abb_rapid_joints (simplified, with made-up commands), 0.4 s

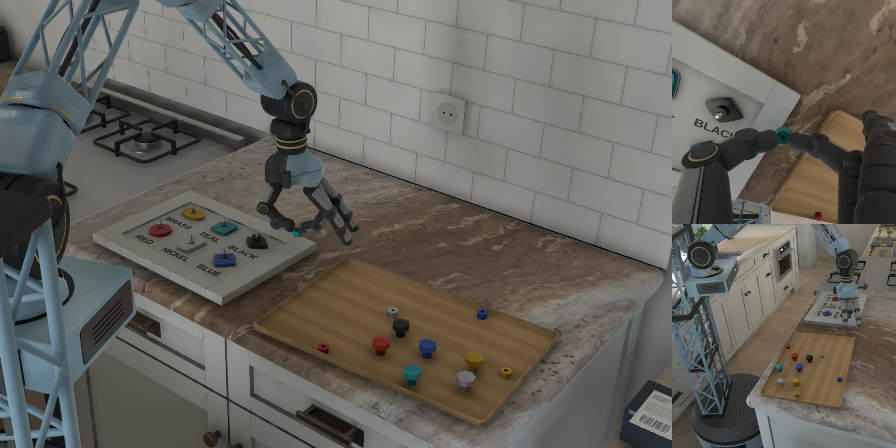R joints -5 52 -25 95 25 38 54, 752 -171 987, 0 -7 -100, 9 -99 7, 11, tips 0 -19 158, 30 107 171, 0 15 160, -30 106 170. Torso joints 679. Camera -863 -718 1913, 85 25 -47, 29 -96 2
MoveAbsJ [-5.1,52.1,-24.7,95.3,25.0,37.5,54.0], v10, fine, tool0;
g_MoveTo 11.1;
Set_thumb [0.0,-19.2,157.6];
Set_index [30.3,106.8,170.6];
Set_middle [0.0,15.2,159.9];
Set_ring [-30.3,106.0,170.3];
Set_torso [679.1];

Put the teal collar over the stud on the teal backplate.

MoveAbsJ [-13.2,52.6,-23.1,93.3,24.0,38.6,57.9], v300, fine, tool0;
g_MoveTo 0.0;
Set_thumb [0.0,-17.0,156.2];
Set_index [30.3,106.7,170.7];
Set_middle [0.0,12.6,158.1];
Set_ring [-30.3,105.7,170.5];
